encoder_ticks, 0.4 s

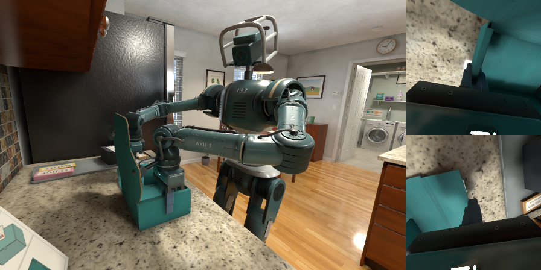R joints 76 36 -87 89 70 -96 52, 500 -219 967, 1 -24 -97, 1 -97 24, 0. L joints 66 37 -73 92 71 -92 53, 490 175 957, 1 1 -100, 2 -100 -1, 8. Torso joints 483. Base. Camera 672 625 1266, -54 -82 -19, -84 54 3
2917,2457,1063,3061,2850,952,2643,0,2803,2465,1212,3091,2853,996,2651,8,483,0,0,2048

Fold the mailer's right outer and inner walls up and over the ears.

2942,2460,1118,3075,2912,933,2635,1,2796,2460,1202,3081,2844,999,2651,0,482,0,0,2048
